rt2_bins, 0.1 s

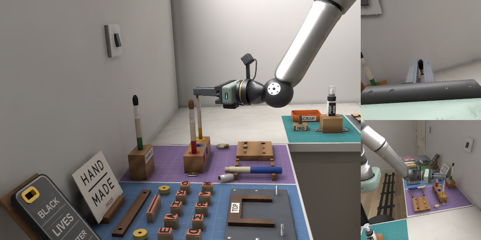R 593 -302 192, 94 -33 0, -33 -94 0, 9. Base. Camera 442 718 374, 20 -95 -25, -98 -19 -7

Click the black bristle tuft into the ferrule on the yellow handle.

0 128 128 126 128 128 128 255 128 128 128
